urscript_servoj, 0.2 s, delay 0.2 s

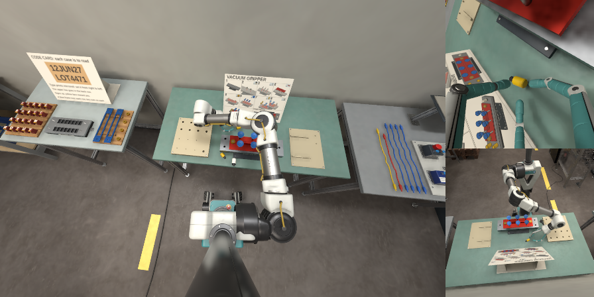R joints 105 0 -117 81 91 -105 -13, 625 -71 52, 6 -67 -74, 4 74 -67, 38, tips 0 -26 199, 22 13 200, -22 12 200. Torso joints 295. Base. Camera 105 -2 954, 36 1 -93, 1 -100 0
servoj([1.8243, 0.0027, -2.0419, 1.4193, 1.5901, -1.8412, -0.2203])
rq_move(200)
set_thumb([0.000, -0.026, 0.199])
set_index([0.022, 0.013, 0.200])
set_middle([-0.022, 0.012, 0.200])
set_torso([0.295])
set_base([0.000, 0.000, 0.0000])

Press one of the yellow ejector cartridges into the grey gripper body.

servoj([1.8313, -0.0833, -2.1326, 1.3540, 1.6294, -1.8438, -0.4867])
rq_move(199)
set_thumb([0.000, -0.025, 0.199])
set_torso([0.296])
set_base([0.000, 0.000, 0.0001])
